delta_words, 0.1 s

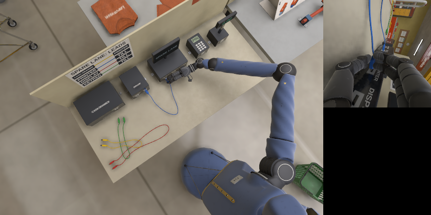R 66 1282 428, -86 27 -43, -19 -95 -23, 3, tips 0 -27 180, 15 -1 167, -15 0 168. Base. Camera 1339, 1 99 17, 100 -1 0

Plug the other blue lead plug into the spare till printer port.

R left 2 away 2 close 3t500514496i500496498m500486491 B500500500
